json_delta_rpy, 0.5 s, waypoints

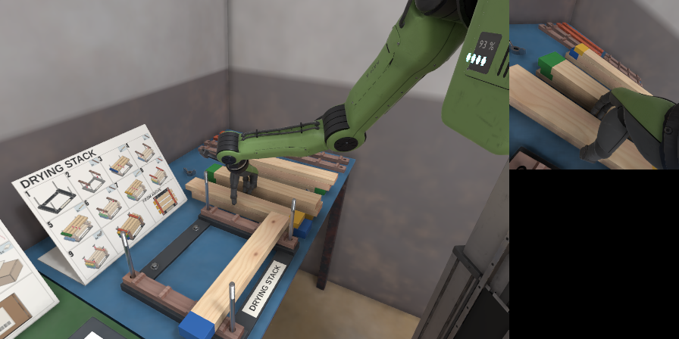R 377 -482 60, 5 8 -100, -53 -84 -9, 64, tips 15 7 125, 24 87 126, 6 86 125, -10 40 66. Base. Camera 405 316 609, -7 -87 -50, -100 7 3

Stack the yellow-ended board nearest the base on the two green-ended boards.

{"arm": {"position": {"x": 0.1, "y": -0.2, "z": -12.5}, "rotation": {"roll": 0.8, "pitch": -0.2, "yaw": 0.0}, "grip": 0.68, "thumb": {"thumb_x": -0.2, "thumb_y": -0.5, "thumb_z": 0.0}, "index": {"index_x": 0.0, "index_y": 0.5, "index_z": 0.0}, "middle": {"middle_x": 0.0, "middle_y": 1.0, "middle_z": 0.0}, "ring": {"ring_x": 0.0, "ring_y": 0.0, "ring_z": 0.6}}, "base": {"forward": -0.1, "left": 0.0, "turn_left": 0.0}}
